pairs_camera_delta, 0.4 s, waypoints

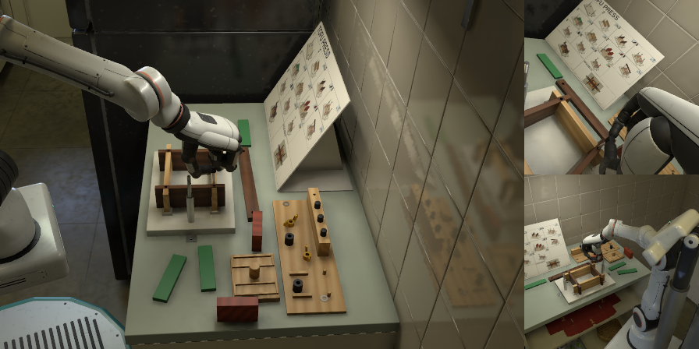R -106 -2 1328, 1 77 63, 91 -28 32, 1, tips 25 50 154, 26 80 156, 9 64 89, -15 61 80, -31 59 72. Base. Camera 950, 3 -78 -62

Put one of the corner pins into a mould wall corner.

position x=+0 y=+4 z=+3 rotation rx=+0.2 ry=+0.1 rz=+0.3 grip=-1 thumb thumb_x=+1 thumb_y=+5 thumb_z=-2 index index_x=+1 index_y=-5 index_z=-2 middle middle_x=+0 middle_y=-1 middle_z=+0 ring ring_x=+0 ring_y=+0 ring_z=+0 little little_x=+1 little_y=+0 little_z=+0
